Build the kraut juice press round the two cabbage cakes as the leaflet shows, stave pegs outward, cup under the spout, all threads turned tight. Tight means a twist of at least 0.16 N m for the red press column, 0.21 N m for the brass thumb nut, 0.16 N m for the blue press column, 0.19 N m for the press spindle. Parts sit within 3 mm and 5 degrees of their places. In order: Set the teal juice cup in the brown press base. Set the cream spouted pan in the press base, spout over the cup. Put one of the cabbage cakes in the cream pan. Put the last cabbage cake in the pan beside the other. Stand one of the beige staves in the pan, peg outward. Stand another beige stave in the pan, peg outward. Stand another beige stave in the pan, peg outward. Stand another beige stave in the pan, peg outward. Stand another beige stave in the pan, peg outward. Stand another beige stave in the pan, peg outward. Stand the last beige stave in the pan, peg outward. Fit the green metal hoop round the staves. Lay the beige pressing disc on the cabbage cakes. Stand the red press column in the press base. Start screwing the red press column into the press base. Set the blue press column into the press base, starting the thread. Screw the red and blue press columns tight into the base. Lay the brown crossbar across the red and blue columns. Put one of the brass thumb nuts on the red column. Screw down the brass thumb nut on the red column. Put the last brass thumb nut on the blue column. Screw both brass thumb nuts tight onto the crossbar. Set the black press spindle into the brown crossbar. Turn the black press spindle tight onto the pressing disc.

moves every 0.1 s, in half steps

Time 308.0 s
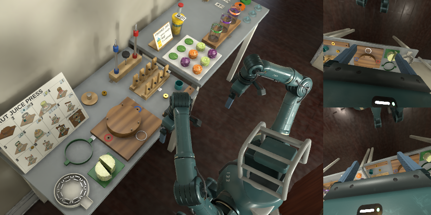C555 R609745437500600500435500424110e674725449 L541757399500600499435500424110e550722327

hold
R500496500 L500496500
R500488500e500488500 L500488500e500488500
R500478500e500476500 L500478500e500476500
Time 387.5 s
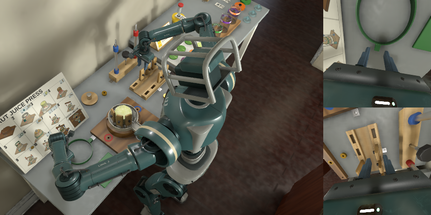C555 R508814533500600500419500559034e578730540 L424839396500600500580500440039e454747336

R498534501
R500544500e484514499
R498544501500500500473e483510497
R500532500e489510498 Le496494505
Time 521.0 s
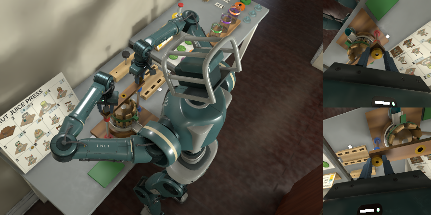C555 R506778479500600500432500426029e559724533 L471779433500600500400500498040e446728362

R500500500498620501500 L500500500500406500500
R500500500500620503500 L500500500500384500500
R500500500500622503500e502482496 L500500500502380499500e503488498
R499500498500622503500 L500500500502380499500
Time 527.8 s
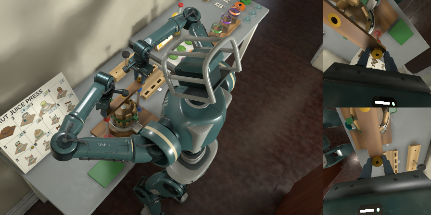C555 R506778479501600500424501566029e560719532 L471779433500600500494500400040e447725361

R500500500501620502500 L500500500502380499500
R500500500501620502500 L500500500500380500500
R500500500501620502500e504478495 L500500500500380500500
R500500500501620502500 L500498500502380499500
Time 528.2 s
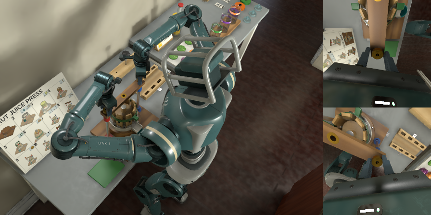C555 R506778479501600500491501600029e560715531 L471779433500600500565500424040e448722362

R502500499501620502500 L502500499502380499500e505482496
R502500499501620502500 L500500500502380499500
R500500497501620502500e503474490 L500500500502380499500
R500500497500620500500 L500500500502380499500
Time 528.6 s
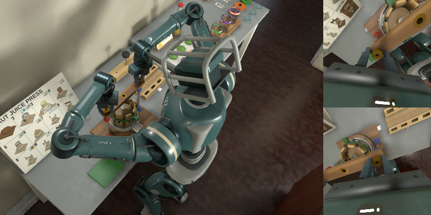C555 R506779479500600500578500562029e561710530 L471779433500600500599500512040e448719361

R500500497500620500500 L502500499500380500500
R500500497498620501500e503472488 L500500500500380500500e504484502
R500500497500620503500 L500500500502380499500
R500500497500612503511 L500498500502380499500
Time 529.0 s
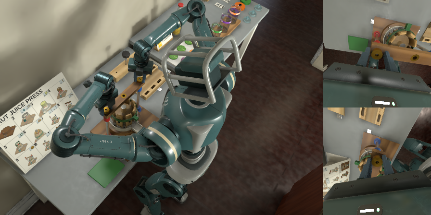C555 R506779479500600500598500480029e562704527 L471779433500600500554500584040e449716361

R499498498498570501500 L500500500502380499500e506482498
R499498498500518500500 L500500500500380500500
R500500500500454500500 L502500499499380498500
R500502500500406500500 L500500500500380497500
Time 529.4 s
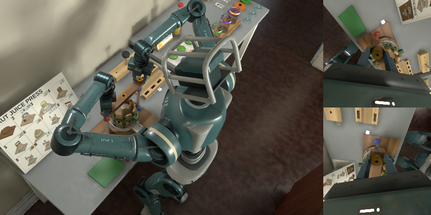C555 R506778479500600500596500474040e562704527 L471779433500600500480500598040e450713361

R500502500500386500500 L500500500502380499500e508480501
R500500500500382500500 L500500500500388500478
R500498500502380499500e499516508 L500500500500430500500
R500500503502388499500
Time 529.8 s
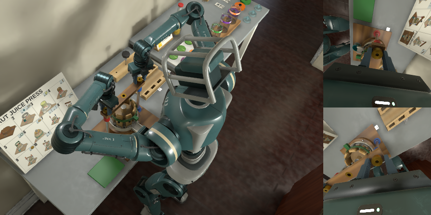C555 R506778479500600500577500563040e561709529 L471779433500600500419500559028e451710361

R500500500500428500500
R500500500500472500500 L500500500500500500500
hold
hold
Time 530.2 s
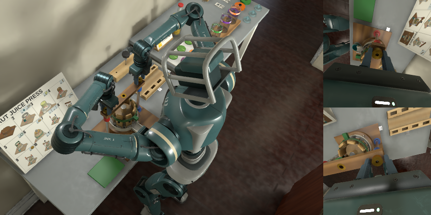C555 R506778479500600500561500579040e561711530 L471779433500600500419500558027e451710361

hold
hold
R500500500500452500500 L500500500500550500500
R500500500500402500500 L500500500500598500500
R500502500500382500500 L500500500500618500500e494514499
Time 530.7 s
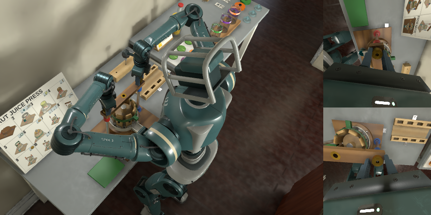C555 R506778479500600500521500598040e561713531 L471779433501600500452500588027e451712361

R500500500502382499500 L500500500498620501500
R500500500502380499500 L500500500500620503500
R500500500500380497500e498514504 L499500498500620503500
R501500502499380498500 L498500501500622503500
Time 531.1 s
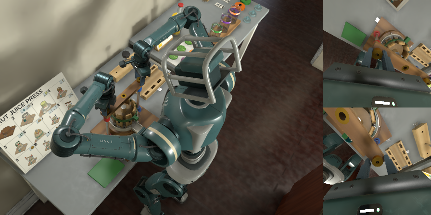C555 R506779479501600500439500579040e560717532 L471779433500600500537500593027e450715361

R500500500500380500500 L498500501500622503500e496510498
R500502500500380500500 L498500501500620503500
R500500500502380499500 L500500500500620503500
R498500501502380499500e498514504 L500500500500620503500
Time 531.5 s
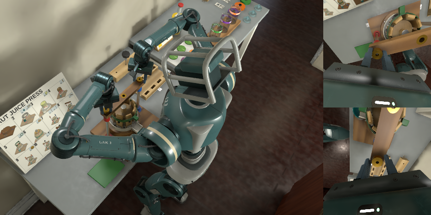C555 R506778479500600500401500515040e559721533 L471779433501600500591499541027e449718361

R500500500500380497500 L498500501500622503500
R500500500499380498500 L498500501500622503500e498506501
R500500500499380498500 L498500501500620503500
R501500502502380499500e498510501 L500500500500620503500
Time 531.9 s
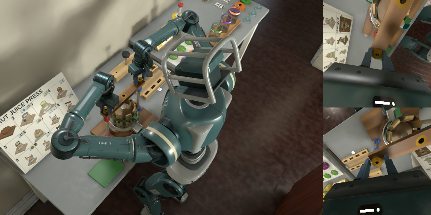C555 R506778479500600500433500426040e559725533 L471779433501600500585499447027e448720361

R500500500502380499500 L500500500500622503500
R500502500500380500500 L500500500500626503500
R500502500499380498500 L500500500500626500500e498510497
R500500500500380497500 L500500500500624500500
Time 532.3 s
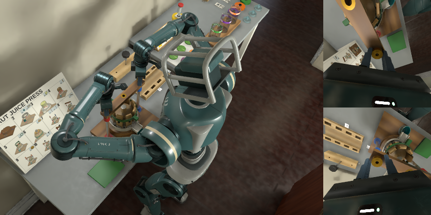C555 R506779479500600500514500401040e559728534 L471779433500600500513500401028e447723361

R500498500502388499479e497506500 L500500500500622500500
R500500500500430500500 L500500500500624503500
L500500500500616503500
L500502500500574500500
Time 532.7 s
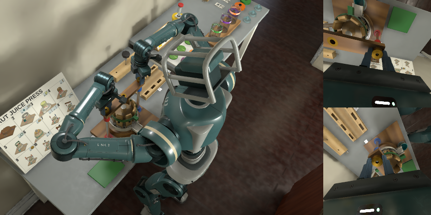C555 R506778479500600500553500415029e558729534 L471779433500600500436500423028e447726362

L500502500500528500500
hold
hold
R500502500500548500500 L502500499500504500518
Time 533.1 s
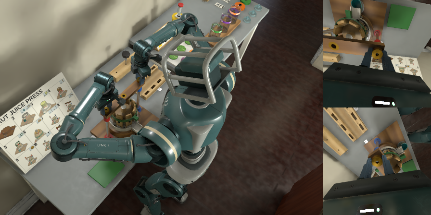C555 R506778479500600500553500415029e558729534 L471779433500600500433500426028e447726362

R500502500500598500500
R500502500500620500500e500484497
R500502500500620503500 L497498500
R500502500500618503500 L499486498
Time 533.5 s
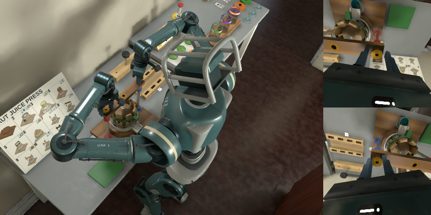C555 R506778479500600500468500405029e559726534 L471779433500600500432500427046e447726361

R500502500501620502500 L500470493e505482494
R500502500500620500500e502482496 L496458468e510480466
R500502500498620501500 L492458439e515490437
R500500500500620503500 L488478409e523508403
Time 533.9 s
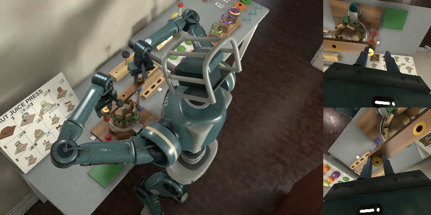C555 R506779479500600500411500454029e559723533 L470771426500600501432500427046e449723354

R500500500500620503500 L487504391
R500500500501620502500 L488530385
R500500500501620502500 L488542395
R500500500500620503500e504482495 L490538423
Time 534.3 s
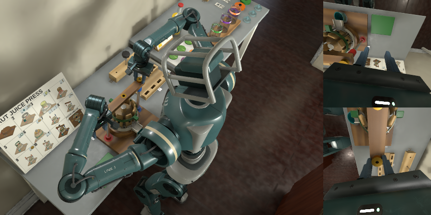C555 R506779479501600500408501538029e559720532 L468776403500600501432501427046e458731329

R500500500500620503500 L495526452
R500500500500620503500 L498514477
R500500500501620502500e504478495
R500500500501620502500
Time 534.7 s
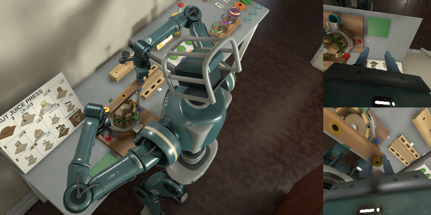C555 R506779479501600500470500595029e560716531 L467779397500600501432500427046e463735322

R500500500501622502500
R499500498500620503500e502478493
R500500497500620500500
R500500497500622500500
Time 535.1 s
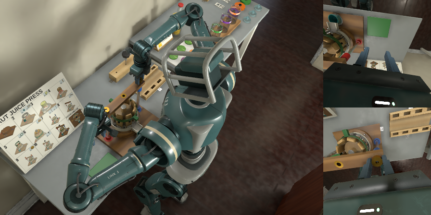C555 R506779479500600500553500585030e561712530 L467779397500600500432500427046e463734322

R499500498498616501500 L500500500
R499500498501574502500e502482493
R500500500500530500500
hold
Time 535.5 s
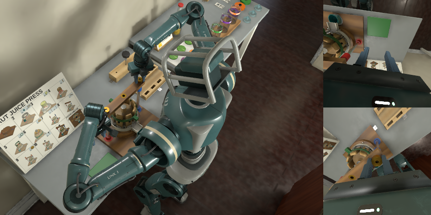C555 R506779479500600500590500544027e561709529 L467779397500600500432500427046e463734322

hold
R499500498500532500500
R499500498500558500500
R498500501500548500500
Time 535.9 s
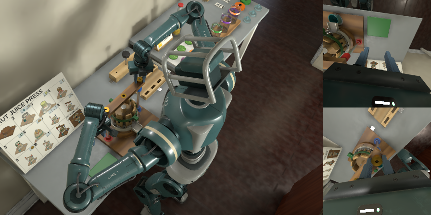C555 R506779479500600500597500522029e561708529 L467779397500600500432500427046e463734322

R498500501
hold
hold
R500500500500504500517
hold
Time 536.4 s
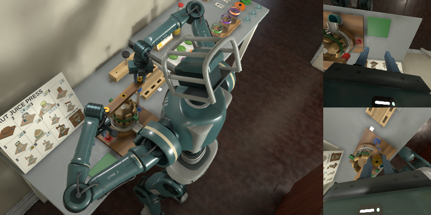C555 R506779479500600500598500519029e561707528 L467779397500600500432500427046e463734322

hold
hold
hold
hold
R498492501
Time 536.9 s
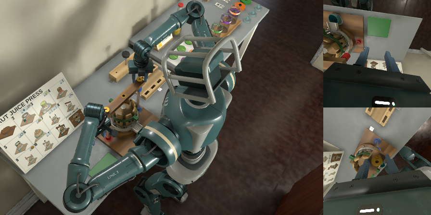C555 R506779479500600500598500517046e561707528 L467779397500600500432500427046e463734322

R500476503500498500500
R496464515500488500522
R490458537500472500500
R482474567500452500500
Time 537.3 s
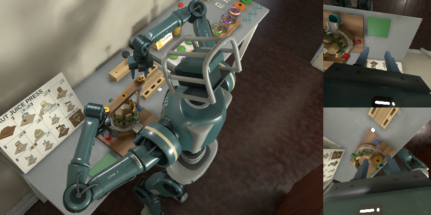C555 R506773481500600500597500524051e564706529 L467779397500600501432500427046e463734322

R476504592500436500500
R472534605500426500500e518542524
R470552608500422500500
R470558608502420499500
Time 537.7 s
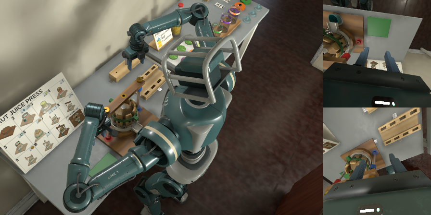C555 R499777503500600499571501570068e568715534 L467779397500600501432500427046e463734322

R472562610502420499500
R472562607500422500500
R472562607500422500500
R469560607500420500500
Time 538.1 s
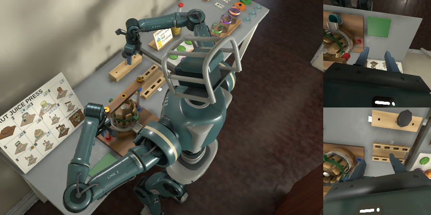C555 R493790526501600499521501598068e567725537 L467779397500600500432500427046e463734322

R469560607501420502500
R471560603501424502500
R472558597501428502500
R475548581501440502500
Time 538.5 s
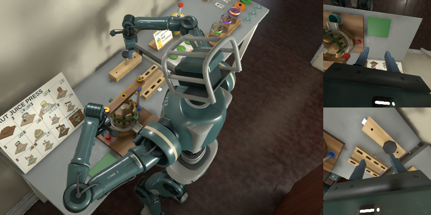C555 R487802548501600499467501594068e560735535 L467779397500600500432500427046e463734322

R483534555501458502500
R488518528501476502500
R493506510
hold
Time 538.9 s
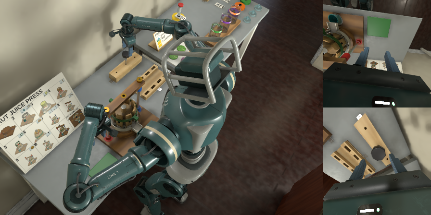C555 R485807556500600500448500586068e555739533 L467779397500600500432500427046e463734322

hold
hold
hold
R498504501
R496510501
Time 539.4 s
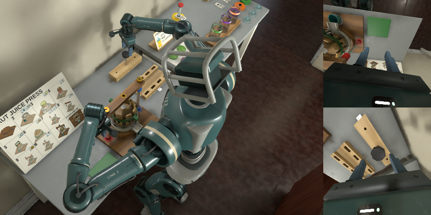C555 R484807556500600500448500586068e555739533 L467779397500600500432500427046e463734322

R494524502500498500500
R494536502
R496544501
R497542500500500500467
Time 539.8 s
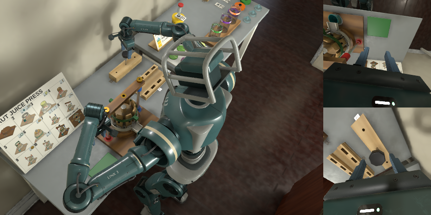C555 R483814557500600500448500585068e552743531 L467779397500600500432500427046e463734322

R500532500
R500518500
hold
hold
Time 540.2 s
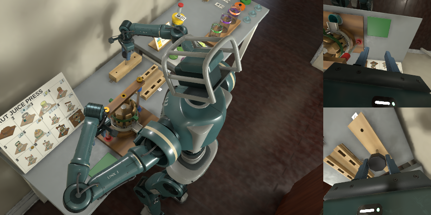C555 R483819557500600500448500585047e551745531 L467779397500600500432500427046e463734322

hold
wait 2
R500492500
R500480500
R500458500
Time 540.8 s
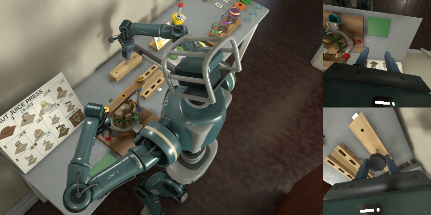C555 R483818557500600500448500585047e552744531 L467779397500600500432500427046e463734322

R500440500
R500420497500496500500
R501408487499488498500e508448504
R500408463500468500500
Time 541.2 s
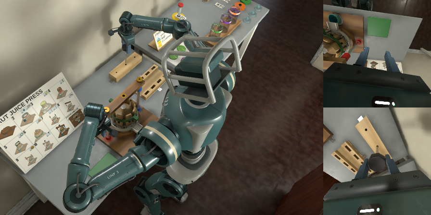C555 R483802556500600500444500583047e554736532 L467779397500600500432500427046e463734322

R504414438500446500500
R505426415500426500500
R505434402499412498500
R505440395499406498500
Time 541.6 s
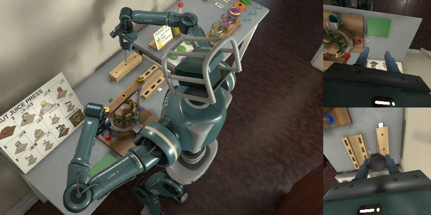C555 R484785539500600501411499546047e559727534 L467779397500600500432500427046e463734322

R505438392499404498500
R507438391499404498500
R505440392499404498500e491466487
R504440393499404498500
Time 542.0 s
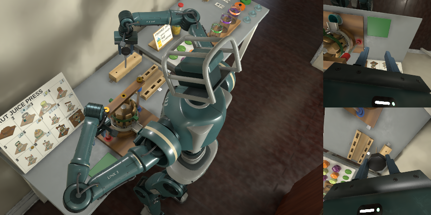C555 R486772517500600501403500477047e559720533 L467779397500600500432500427046e463734322

R505438392497404500500
R505438392497406500500
R506440394500406500500
R505440392500404500500
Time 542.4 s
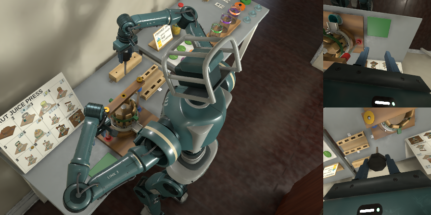C555 R487759494500600500440500420047e554715528 L467779397500600500432500427046e463734322

R505442392500404500500e460472462
R506452394499406498500e458474459
R506464394499406498500e454484457
R506480399500410500500e454494457
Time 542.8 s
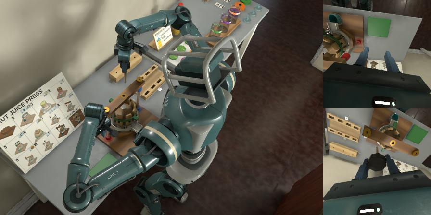C555 R489749471500600500506500400047e545710519 L467779397500600500432500427046e463734322

R504490408500416500500e456498458
R504494430500436500500
R501498454500460500500
R500500480498482501500
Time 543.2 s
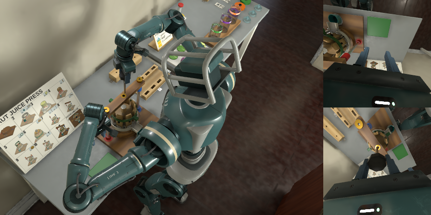C555 R490748456500600500549501413047e537710512 L467779397500600500432500427046e463734322

R501500494
hold
hold
R498502501
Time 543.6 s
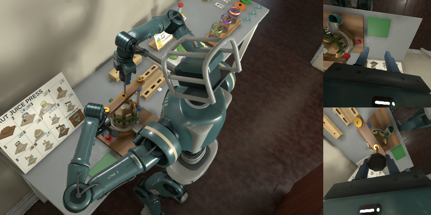C555 R490748455499600500553500415047e537710512 L467779397500600500432500427046e463734322

R497504502
R497510502
R497516502
R497524502
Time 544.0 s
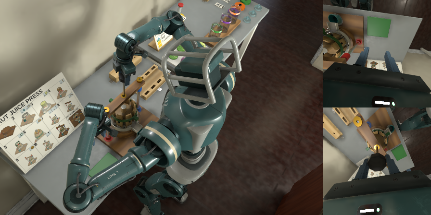C555 R489751455499600500553500415047e537711512 L467779397500600500432500427046e463734322

R498532501
R498542501
R500552500
R500558500
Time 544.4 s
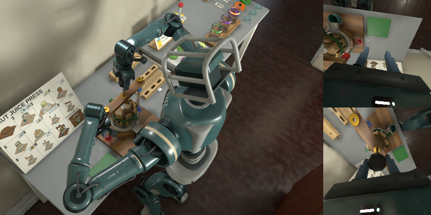C555 R489759455499600500553500415047e536716514 L467779397500600500432500427046e463734322

R500560500
R498552501
R500542500e497514502
R500528500
